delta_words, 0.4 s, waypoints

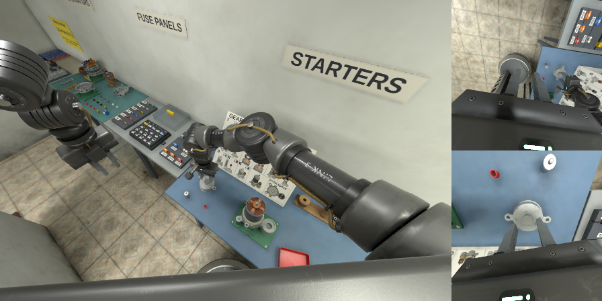R -90 700 396, 0 100 -1, -91 1 40, 40. L -341 420 274, 0 100 0, 65 0 76, 26. Base. Camera 776, 0 78 63, 100 0 0

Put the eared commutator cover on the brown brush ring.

R left 1 down 34 away 3 tipleft 1 L right 1 B500500500
